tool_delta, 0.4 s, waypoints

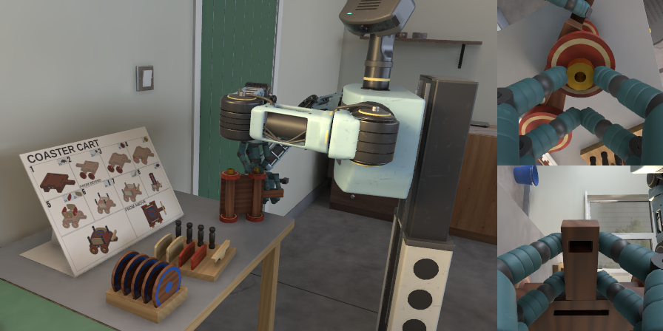R 101 457 1245, 21 0 -98, 0 -100 0, 19, tips 18 -17 130, 19 18 130, -19 18 130, -19 -17 130. L 33 362 1198, 1 100 2, 63 1 -78, 16, tips 19 16 130, 19 -16 131, -19 -5 127, -19 6 127. Base. Camera 533, 2 28 96, 100 -5 0

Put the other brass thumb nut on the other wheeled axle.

R500500500500500500485t500524489i500460474m500460474r500539474 L503490502498501561502t500502500i500498500m500498500r500502500 B500500500
